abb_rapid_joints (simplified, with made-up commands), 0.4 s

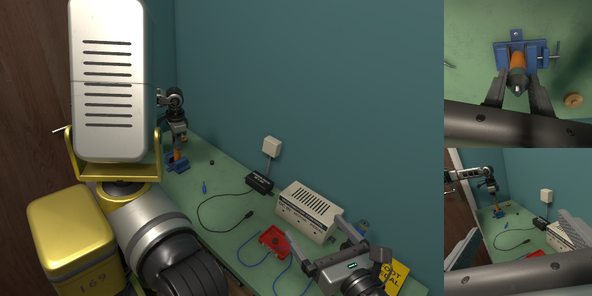R joints -4 43 38 123 -53 79 -49, 334 -255 299, 34 94 -7, 94 -33 10, 110. L joints 73 81 -73 109 -93 91 -164, 378 398 112, 0 0 -100, 19 98 0, 30. Torso joints 398. Base. Camera -71 -407 766, 53 61 -59, 79 -62 6
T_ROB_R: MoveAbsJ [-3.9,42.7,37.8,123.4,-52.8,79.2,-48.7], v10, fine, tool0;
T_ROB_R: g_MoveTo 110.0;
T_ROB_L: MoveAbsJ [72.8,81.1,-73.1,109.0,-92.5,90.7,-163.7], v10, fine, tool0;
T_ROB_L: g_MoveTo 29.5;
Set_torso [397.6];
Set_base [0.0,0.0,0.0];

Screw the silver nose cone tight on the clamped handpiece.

T_ROB_R: MoveAbsJ [-3.8,42.7,37.7,123.4,-52.8,79.2,-48.7], v10, fine, tool0;
T_ROB_L: MoveAbsJ [72.7,81.0,-73.0,108.8,-92.6,90.7,-162.6], v10, fine, tool0;
T_ROB_L: g_MoveTo 44.5;
